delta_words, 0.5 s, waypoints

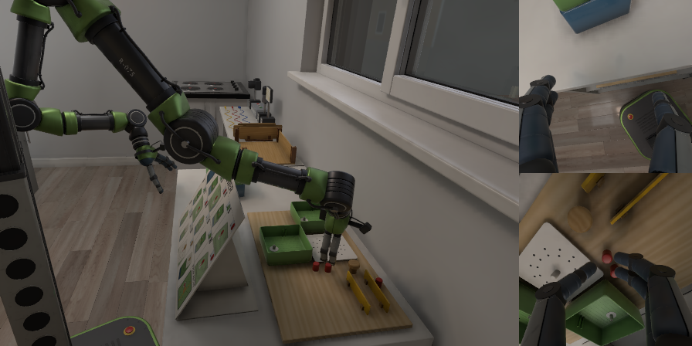R 221 567 741, -1 100 1, -43 0 -90, 23, tips 0 -21 145, 12 20 147, -12 20 147. L -329 565 1169, 52 84 13, -7 19 -98, 126, tips 0 75 145, 12 -74 147, -12 -74 147. Base. Camera 1513, 2 41 91, 100 -5 0

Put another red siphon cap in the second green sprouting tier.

R down 34 tipaway 0 close 18t500510500i500490500m500490500 L right 0 tipaway 0 B500500500
